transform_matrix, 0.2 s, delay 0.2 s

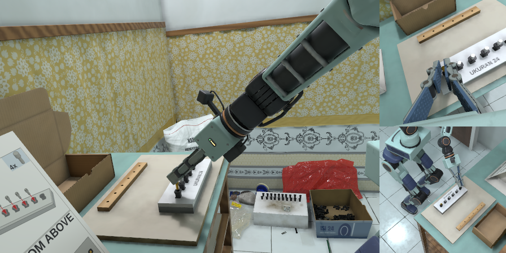R 499 -124 94, 65 -37 -66, -50 -86 -1, 9. Base. Camera 456 513 396, 1 -96 -29, -99 2 -11
matrix: 0.568 -0.502 0.652 0.499 -0.336 -0.865 -0.373 -0.124 0.751 -0.007 -0.660 0.094; gripper: 0.009
base: 0.000 0.000 0.000

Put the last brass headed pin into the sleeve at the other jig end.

matrix: 0.568 -0.502 0.652 0.499 -0.335 -0.865 -0.373 -0.125 0.752 -0.007 -0.660 0.084; gripper: 0.000
